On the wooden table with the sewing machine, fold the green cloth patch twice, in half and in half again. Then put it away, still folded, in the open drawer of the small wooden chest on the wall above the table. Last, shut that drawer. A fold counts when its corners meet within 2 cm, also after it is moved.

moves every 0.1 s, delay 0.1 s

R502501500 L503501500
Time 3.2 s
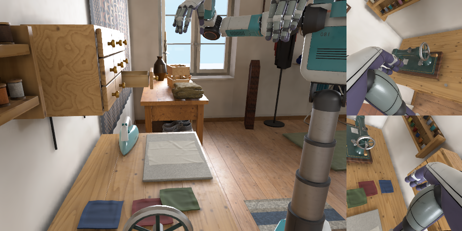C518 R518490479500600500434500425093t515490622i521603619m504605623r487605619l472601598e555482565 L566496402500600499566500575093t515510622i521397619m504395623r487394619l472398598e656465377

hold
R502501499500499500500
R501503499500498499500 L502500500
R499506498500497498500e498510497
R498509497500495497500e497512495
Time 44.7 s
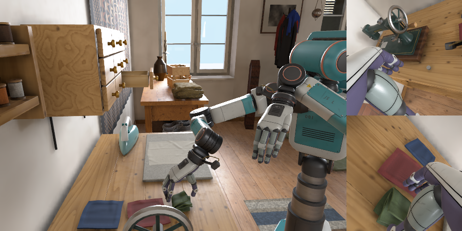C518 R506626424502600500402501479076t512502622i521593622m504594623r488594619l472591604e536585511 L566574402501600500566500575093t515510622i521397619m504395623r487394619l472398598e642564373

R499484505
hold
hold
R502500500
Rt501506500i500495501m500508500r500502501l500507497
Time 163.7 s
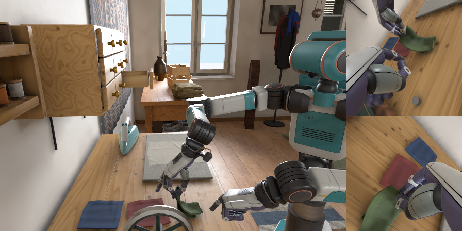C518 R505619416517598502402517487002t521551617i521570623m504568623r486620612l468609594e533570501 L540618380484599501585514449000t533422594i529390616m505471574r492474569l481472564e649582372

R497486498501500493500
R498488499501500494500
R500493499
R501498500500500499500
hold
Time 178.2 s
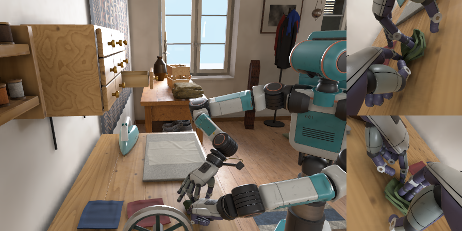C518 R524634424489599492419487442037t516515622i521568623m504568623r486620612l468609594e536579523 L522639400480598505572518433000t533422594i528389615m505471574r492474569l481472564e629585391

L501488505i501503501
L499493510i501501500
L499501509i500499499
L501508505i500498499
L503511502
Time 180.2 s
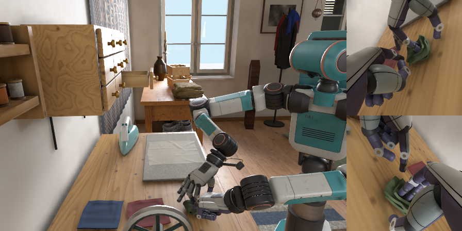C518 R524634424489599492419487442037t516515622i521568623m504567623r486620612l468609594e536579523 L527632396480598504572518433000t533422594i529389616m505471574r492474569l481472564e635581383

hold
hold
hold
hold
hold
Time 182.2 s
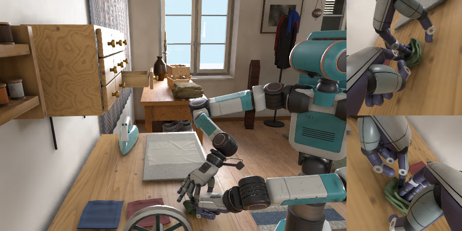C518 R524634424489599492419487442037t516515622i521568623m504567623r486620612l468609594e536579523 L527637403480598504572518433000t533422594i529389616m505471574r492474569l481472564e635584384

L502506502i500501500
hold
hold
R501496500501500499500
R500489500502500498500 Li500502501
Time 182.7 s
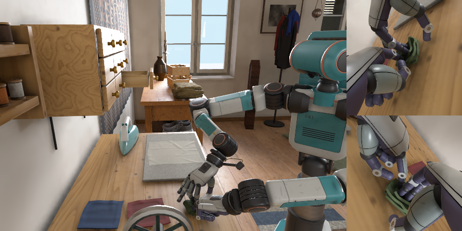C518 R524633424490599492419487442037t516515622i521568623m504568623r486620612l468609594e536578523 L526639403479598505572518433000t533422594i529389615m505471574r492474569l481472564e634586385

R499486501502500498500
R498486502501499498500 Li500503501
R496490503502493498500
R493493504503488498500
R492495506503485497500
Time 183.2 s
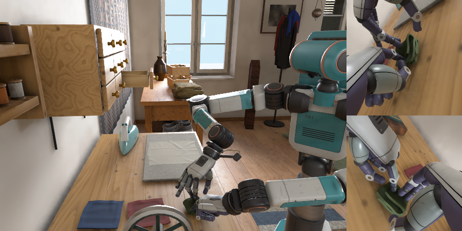C518 R521627426494600496425493434037t516515622i521567623m504568623r486620612l468609594e536574526 L526639403479598505572519433000t533422594i528389615m505471574r492474569l481472564e634586385

R492496506503485497500e502489516
R490496506502485498500e502490514 Li501503502
R491497505502486498500e501491509 Li501504502
R495498503501492498500e501496506
hold
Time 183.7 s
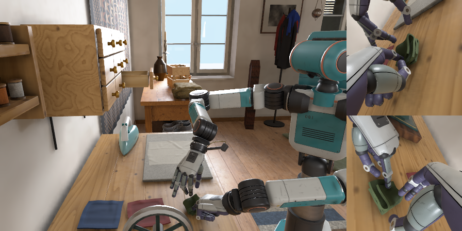C518 R516625429500600499443499418037t516515622i521567623m504568623r486620612l468609594e536569531 L526639403479598505572519433000t533422594i529389616m505471574r492474569l481472564e634586385

hold
L503503500
R501502500
R497506498
R492510496
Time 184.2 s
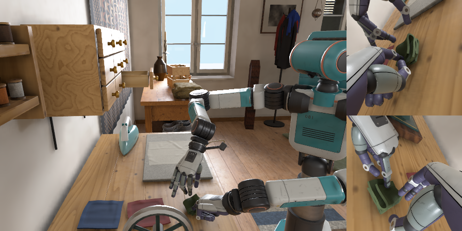C518 R515626429500600499443499418037t516515622i521567623m504568623r486620612l468609594e536570531 L526639403479598505572519433000t533422594i529389615m505471574r492474569l481472564e634586385

R494512496 Li501504501
R499512499
R501512501
R500511502
R500511502 Li500505502
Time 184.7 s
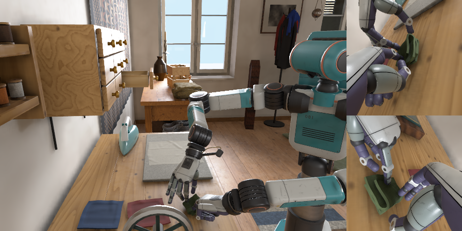C518 R513632428500600499443499418037t516515622i521567623m504568623r486620612l468609594e536572530 L526639403479598505572519433000t533422594i529389615m505471574r492474569l481472564e634586385

R501510503
R501507502
hold
R501504501501500500500
Li501505503
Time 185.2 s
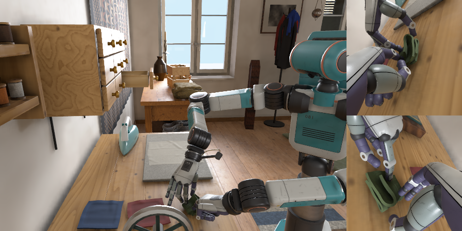C518 R513634429500600498443499418037t516515622i522567623m504568623r486620612l468609594e536573530 L526639403479598505572519433000t533422594i529389615m505471574r492474569l481472564e634586385

R502502501
R502495501
R502487501
R505483500 Li501503501
R508484500
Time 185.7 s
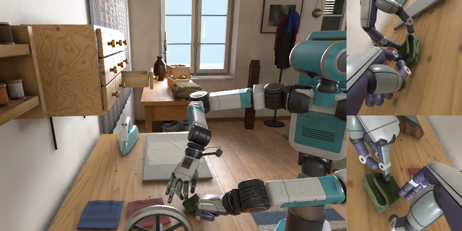C518 R513630429500600499443499418037t516515622i521567623m504568623r486620612l468609594e536571531 L526638403479598505572519433000t533422594i529390616m505471574r492474569l481472564e634586385

R509493501
R510503503 Li500504501
R507509503
R503510502
R501511502
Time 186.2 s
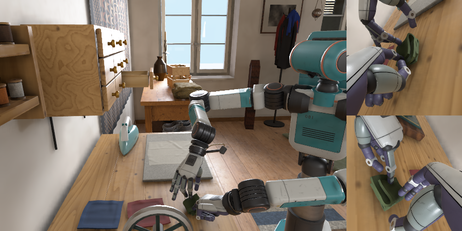C518 R516630430500600499443499418037t516515622i521567623m504568623r486620612l468609594e537571532 L526639403479598505572519433000t533422594i529390616m505471574r492474569l481472564e634586385

R500511502
R500510502
R501509501
R501507501
hold
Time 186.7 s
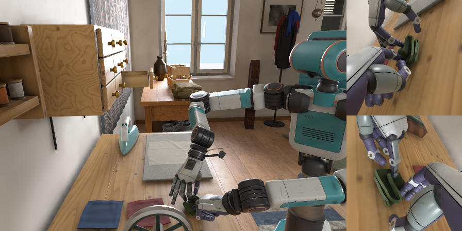C518 R516634430500600499443499418037t516515622i521567623m504568623r486620612l468609594e537573532 L526639403479598505572519433000t533422594i529390615m505471574r492474569l481472564e634586385

R501504501501500500500
hold
R502502501
R502495501
R502488500
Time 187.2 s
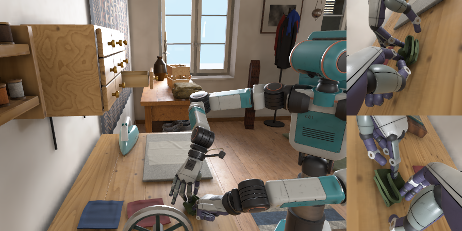C518 R516633431500600499443499418037t516515622i522567623m504568623r486620612l468609594e537572533 L526639403479598505572519433000t533422594i529390615m505471574r492474569l481472564e634586385

R502483499e499492501
R504482499
R509487502
R513493504
R510497503
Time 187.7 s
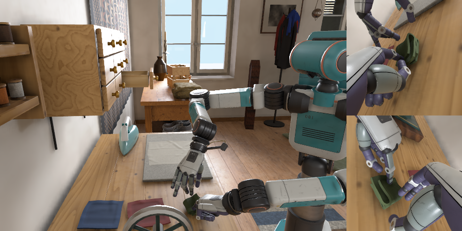C518 R519626431500600500443499418037t516515622i521567623m504568623r486620612l468609594e537569534 L526639403479598505572519433000t533422594i529390615m505471574r492474569l481472564e634586385

hold
hold
hold
R504506503
R505511505
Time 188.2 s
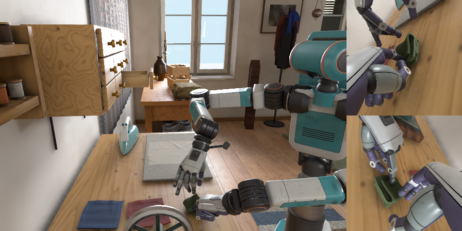C518 R520626432500600500443499418037t516515622i521567623m504568623r486620612l468609594e537569534 L526639403479598505572519433000t533422594i529390615m505471574r492474569l481472564e634586385

R504512505 Li500505502
R502511502
R502511500
R501511500
R501511500
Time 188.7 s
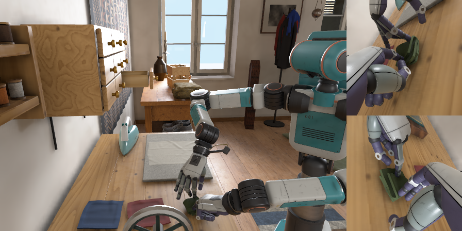C518 R520632434500600500443500418037t516515622i521567623m504568623r486620612l468609594e538571535 L526639403479598505572519433000t533422594i529390616m505471574r492474569l481472564e634586385

R501510500
R502507500
Li500504502
hold
hold
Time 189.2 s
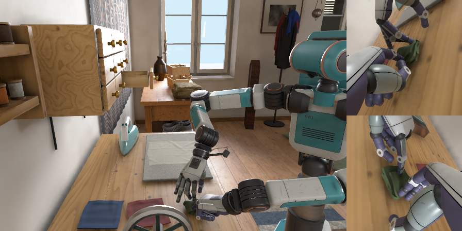C518 R520634433499600499443499418037t516515622i521566623m504568623r486620612l468609594e538572535 L526639403479598505572519433000t533422594i529390616m505471574r492474569l481472564e634586385

R502494500
R501485500
R497483497
R493487495
R495493496
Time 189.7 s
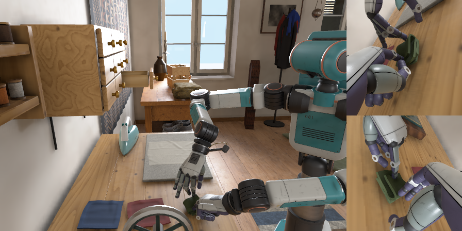C518 R518628432500600500443500418037t516515622i521566623m504568623r486620612l468609594e537570535 L526639403479598505572519433000t533422594i529390616m505471574r492474569l481472564e634586385

hold
hold
hold
R501506500
R502512500
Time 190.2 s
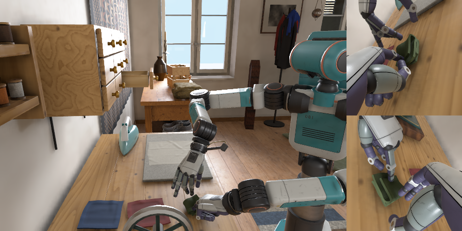C518 R518628432500600500443499418037t516515622i521566623m504568623r486620612l468609594e537570534 L526639403479598505572519433000t533422594i529390616m505471574r492474569l481472564e634586385

R502514500 Li500504501
R501512501
R501511501
R502511500
hold
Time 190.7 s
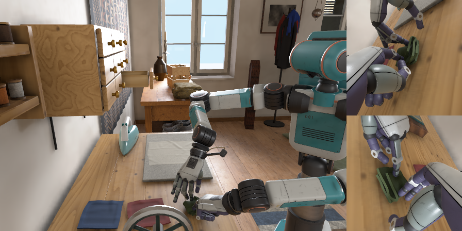C518 R518634432500600499443499418037t516515622i521566623m504568623r486620612l468609594e537572534 L526639403479598505572519433000t533422594i529390615m505471574r492474569l481472564e634586385

R502504500
hold
hold
R502497500
R502490500
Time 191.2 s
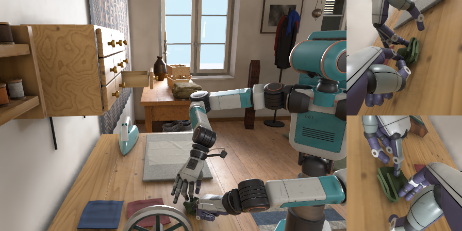C518 R518634432500600499443499418036t516515622i521566623m504568623r486620612l468609594e537572534 L526639403479598505572519433000t533422594i529390615m505471574r492474569l481472564e634586385

R502485499
R500483498e499492500
R498482497 Li500504502
R496483496
R498490496
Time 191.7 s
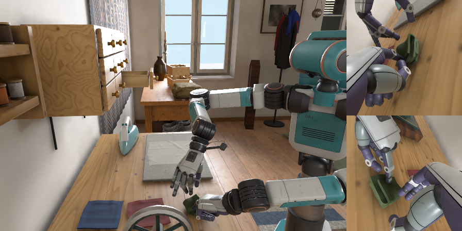C518 R516625431500600500443499418037t516515622i521566623m504568623r486620612l468609594e537569533 L526639403479598505572519433000t533422594i529390616m505471574r492474569l481472564e634586385

hold
R502500500 Li501504502
hold
L503502499
L503499499
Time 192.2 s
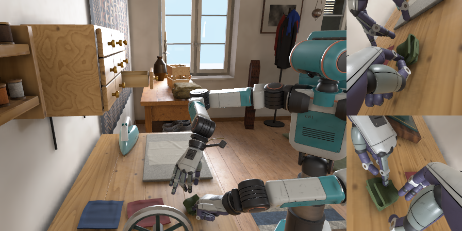C518 R516624431500600500443500418037t516515622i521566623m504568623r486620612l468609594e537569533 L526638403479598505572519433000t533422594i529390616m505471574r492474569l481472564e634586385

L503496500
L503494500i500504501
L503493499e490491506
L503490498
L504487498i500500499
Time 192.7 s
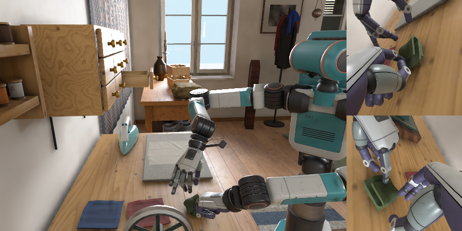C518 R516624431500600500443500418037t516515622i521566623m504568623r486620612l468609594e537569533 L527635403480598504572518433000t533422594i529394617m505471574r492474569l481472564e635582383

L504485497i500497499
L504485497i500496499
L503491498
L503497499
hold
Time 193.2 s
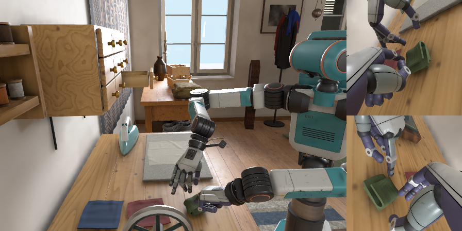C518 R516624431500600500443500418037t516515622i521566623m504568623r486620612l468609594e537569533 L527629401480598504572518433000t533422594i529390616m505471574r492474569l481472564e636580381

hold
hold
hold
hold
L502501502
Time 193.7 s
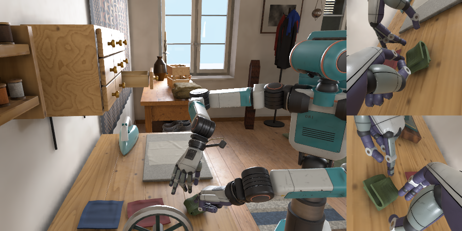C518 R516624431500600500443500418037t516515622i521566623m504568623r486620612l468609594e537569533 L527629401480598504572518433000t533422594i529390616m505471574r492474569l481472564e636580381

hold
hold
hold
Rt501507500i500506500m500505500r501487506l503494504
Rr500493504l501493505
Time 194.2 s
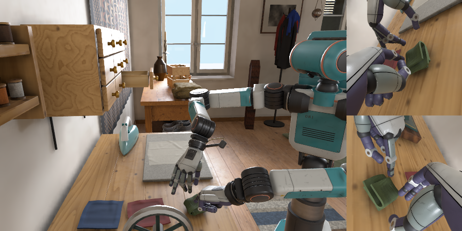C518 R516624431500600500443500418037t516516622i521567623m504568623r486620613l468609594e537569533 L527629402480598504572518433000t533422594i529390616m505471574r492474569l481472564e636580381

Rr499487506l498493504
Rt500503500r499487505l498494504
Rr500487505l499495503
Rr501489503l501496502
Rr500494501l502494503
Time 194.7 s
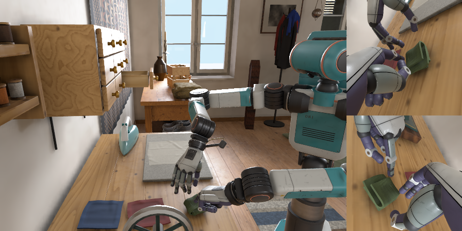C518 R516624431500600500443500418035t517523622i521572623m504573623r486599622l468598601e537569533 L527629402480598504572518433000t533422594i529390616m505471574r492474569l481472564e636580381

Rt500499500r500498500l502494502
Rr500496500l501496502
Rr501495500l501496502
Rr501494500l501496502
Rr500494500l502494502
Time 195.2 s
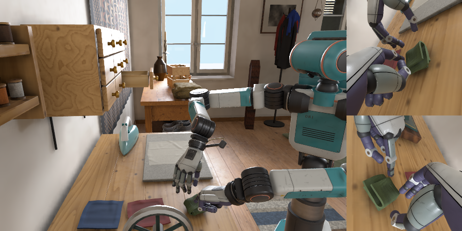C518 R516624431500600500443500418035t517522622i521572623m504573623r487590622l470590604e537569533 L527629401480598504572518433000t533422594i529390616m505471574r492474569l481472564e636580381

R502500499500501500500r500494500l502493502 L503499499
R502501495501507501500r500494500l502494502 L507494491
R503503490502515502500r500495499 L511489481
R504504488503518503500r500496499 L514487475500499500500
R504504488503518503500r500496499 L516487474500496499500
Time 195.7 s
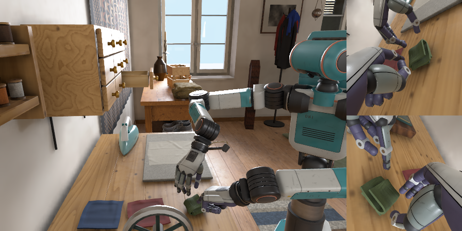C518 R516625427498600502429500429035t517522622i521572623m504573623r487581622l473582606e535571526 L531625394480598504572518433000t533422594i529390616m505471574r492474569l481472564e639578378

R503503488503518502500r501495499 L517486475500492498500e508487490
R503503488503518502500r501495499 L518486476500489497500
R503504490503517503500r501495499 L517487477501489497500
R503506492502515503500r500496499e499504478 L515489481501490498500
R502510494501509501500 L510494490
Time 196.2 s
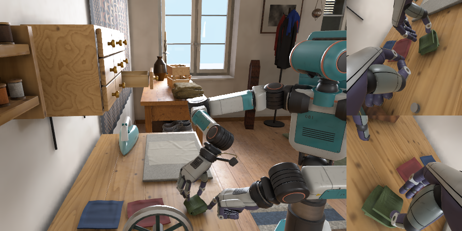C518 R517627422496600508411500454035t517522622i521572623m504573623r488575620l473582606e534574513 L538619382484599502583515446000t533422594i529390616m505471574r492474569l481472564e648573371

R502512497r500499499 L504498497
R501514500 L501500501500500500500
R501514500
R502513500
R502512500
